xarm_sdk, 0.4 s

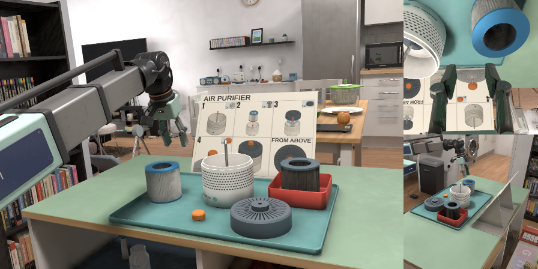R 811 23 180, 35 0 -94, -2 100 -1, 43. Camera -44 -493 405, 87 44 -21, 43 -90 -8
arm.set_servo_cartesian([810.8, 22.8, 179.7, -179.6, 20.5, -178.7])
arm.set_gripper_position(377)

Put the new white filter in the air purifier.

arm.set_servo_cartesian([807.6, 38.9, 140.9, -180.0, 20.6, -177.2])
